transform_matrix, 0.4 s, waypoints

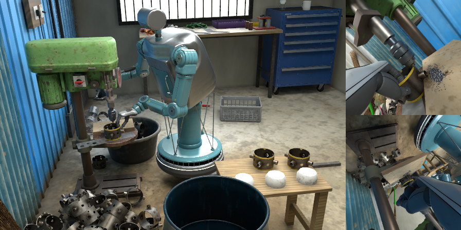R 507 -373 167, 90 44 -5, -40 76 -52, 0, tips 12 49 121, 20 42 122, 4 52 127. L 465 -77 55, 45 0 -89, -89 -5 -45, 1, tips 16 -39 124, 21 -53 125, 5 -56 125. Base. Camera 1140 1700 897, -47 -79 -38, -85 52 -4
right matrix: 0.190 -0.399 0.897 0.507 -0.481 0.758 0.440 -0.373 -0.856 -0.515 -0.048 0.167; gripper: 0.000; thumb: 0.012 0.049 0.121; index: 0.020 0.042 0.122; middle: 0.004 0.052 0.127
left matrix: 0.045 -0.892 0.449 0.465 -0.999 -0.048 0.004 -0.077 0.018 -0.449 -0.893 0.055; gripper: 0.001; thumb: 0.016 -0.039 0.124; index: 0.021 -0.053 0.125; middle: 0.005 -0.056 0.125
base: 0.000 0.000 0.000

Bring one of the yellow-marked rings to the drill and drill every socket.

right matrix: 0.194 -0.416 0.888 0.511 -0.489 0.744 0.455 -0.379 -0.850 -0.523 -0.059 0.172; thumb: 0.020 0.078 0.103; index: 0.018 0.023 0.111; middle: 0.005 0.035 0.117
left matrix: 0.038 -0.887 0.460 0.464 -0.999 -0.042 0.002 -0.077 0.017 -0.460 -0.888 0.055; gripper: 0.000; thumb: 0.019 -0.048 0.122; index: 0.020 -0.047 0.123; middle: 0.004 -0.053 0.124
base: 0.000 0.001 0.000
